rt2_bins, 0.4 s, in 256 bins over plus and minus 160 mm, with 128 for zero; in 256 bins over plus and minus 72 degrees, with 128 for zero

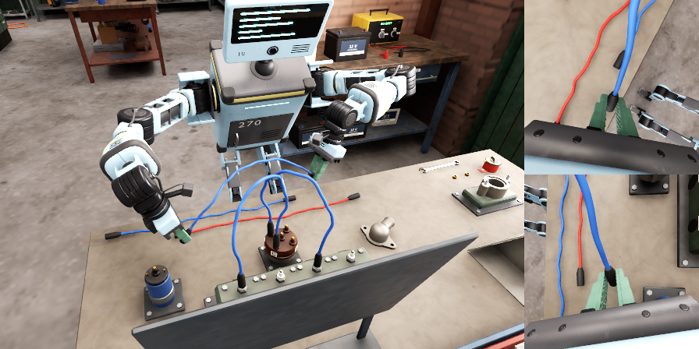R 636 -370 84, -7 37 -93, 97 23 2, 15. L 489 62 78, 7 -34 -94, -96 -28 3, 15. Camera 1239 -351 717, -76 24 -61, 30 96 0

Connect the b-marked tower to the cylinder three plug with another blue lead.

0 171 183 153 163 136 79 254 190 88 150 96 118 145 254
